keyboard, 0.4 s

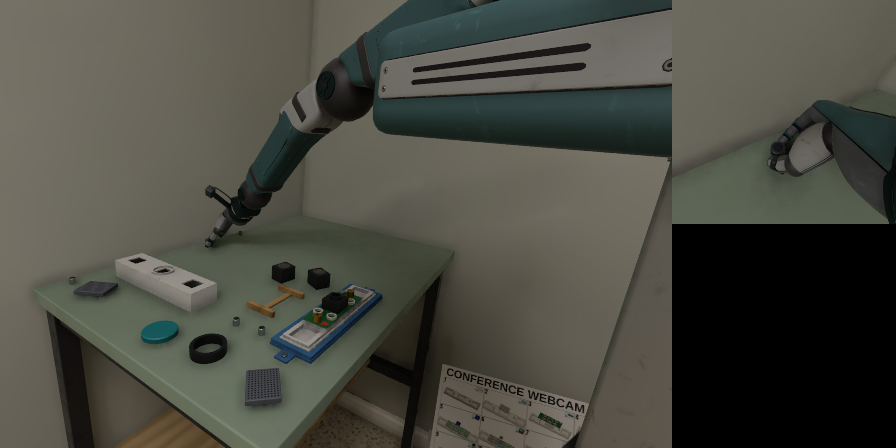R -321 316 890, -57 82 -6, -10 0 99, 11, tips 15 28 125, 15 65 126, 6 44 75. Base. Camera 1133, 2 26 96, 100 -8 0

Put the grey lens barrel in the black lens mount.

> x11 thumb 1 10 -3 index 1 -10 -3 middle 0 0 -3
